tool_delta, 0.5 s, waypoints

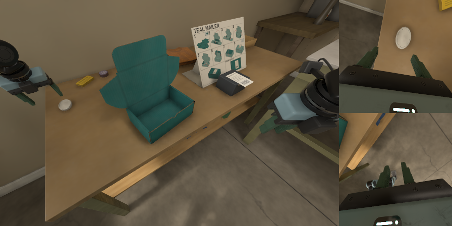R 275 276 193, 0 98 21, 100 0 0, 30. L -506 337 391, -15 97 20, 81 0 59, 86. Base. Head 0 48. Camera 437, 0 74 67, 100 0 0

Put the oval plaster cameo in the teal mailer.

R500500500 L526524576500499499497 B500500500
